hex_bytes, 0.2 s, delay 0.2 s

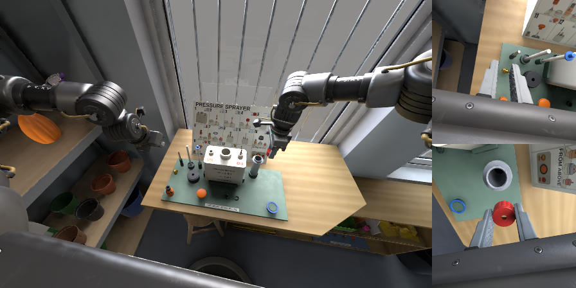R 230 488 409, 0 100 0, 14 0 99, 31. L -234 450 423, 9 85 51, 98 0 -18, 19. Base. Camera 686, 0 73 68, 100 0 0

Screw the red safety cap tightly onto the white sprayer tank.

A11832733810808526FF8800800800800800800D4D800800800
